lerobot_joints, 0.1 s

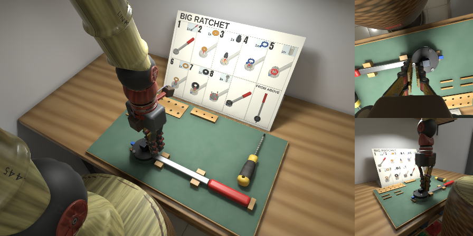R joints -8 -7 41 128 0 18 -160, 329 40 65, 0 0 -100, 21 98 0, 7. Torso joints 258. Camera 18 -244 654, 56 35 -75, 47 -88 -6
{"j1.pos": -7.6, "j2.pos": -7.4, "j3.pos": 41.4, "j4.pos": 127.8, "j5.pos": -0.5, "j6.pos": 18.1, "j7.pos": -160.2, "grip.pos": 6, "t1.pos": 258.4}

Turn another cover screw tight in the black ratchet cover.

{"j1.pos": -7.5, "j2.pos": -7.4, "j3.pos": 41.6, "j4.pos": 127.9, "j5.pos": -0.5, "j6.pos": 17.9, "j7.pos": -147.7, "grip.pos": 0, "t1.pos": 258.3}
